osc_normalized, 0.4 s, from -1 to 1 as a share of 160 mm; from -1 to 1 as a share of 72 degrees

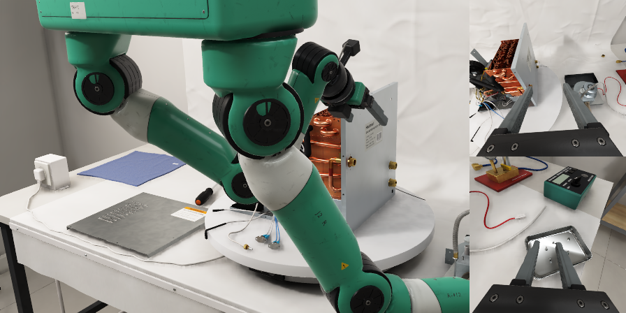R 447 -512 44, 52 -57 -63, -74 -67 0, 33. L 441 -33 404, 80 18 -58, 22 -98 0, 64. Base. Camera -453 -716 689, 60 74 -30, 77 -64 -6

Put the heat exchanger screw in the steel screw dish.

[-0.119, 0.135, 0.365, -0.071, -0.066, 0.001, -0.12, 0.000, 0.000, 0.000, 0.000, 0.000, 0.000, -0.59, 0.000, 0.000, 0.000]
